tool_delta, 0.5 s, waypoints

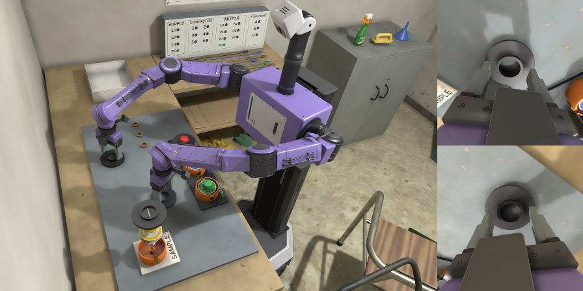R -355 1027 1010, 0 100 0, -89 0 45, 68. L -117 1027 816, 0 100 0, 44 0 90, 68. Base. Camera 1078, 6 68 73, 100 -9 0

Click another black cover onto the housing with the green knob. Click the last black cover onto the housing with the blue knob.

R501500515500500500500 L500500516500500500500 B500500500
